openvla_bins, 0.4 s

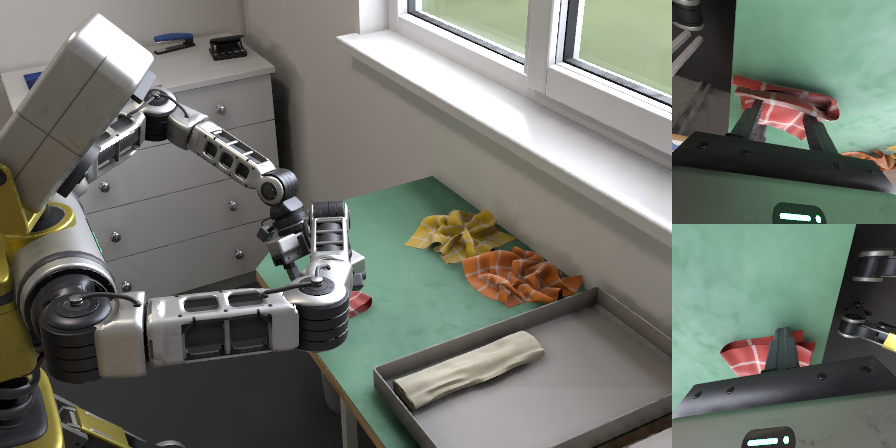R -1 171 1418, 5 86 51, -77 36 -53, 0. L -32 125 1489, 36 93 9, 77 -35 52, 56. Base. Camera 875, -5 -86 -50

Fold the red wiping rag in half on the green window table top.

123 130 126 128 128 128 1 128 128 128 128 128 128 131 128 128 128
